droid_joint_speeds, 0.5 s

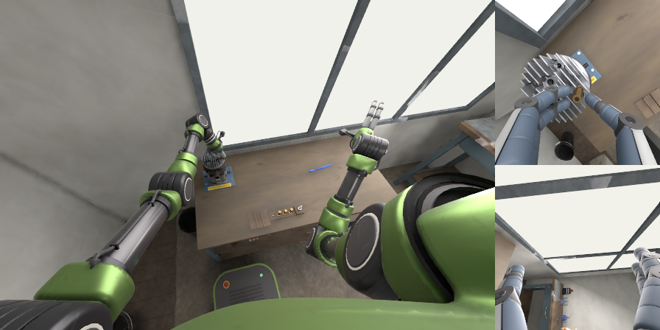R joints 41 10 121 1 -81 0, 548 -615 535, 77 -64 0, 0 0 100, 126, tips 0 -87 139, 12 86 140, -12 85 140. L joints -13 50 38 33 -99 56, 706 13 279, 18 -3 -98, -71 -70 -10, 20, tips 0 20 146, 12 -18 147, -12 -18 147. Torso joints 834. Base. Camera 106 -18 1029, 56 -12 -82, -22 -98 0

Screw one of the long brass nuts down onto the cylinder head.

[0.00, 0.00, 0.00, 0.00, 0.00, 0.00, 0.00, 0.000, 0.000, 0.000, 0.000, 0.000, 0.000, 0.000, 0.000, 0.000, -0.03, -0.33, 0.58, -0.11, 0.88, 1.95, 0.84, 0.000, 0.000, 0.000, 0.000, 0.000, 0.000, 0.000, 0.000, 0.000, 0.000, 0.000, 0.000, 0.000]
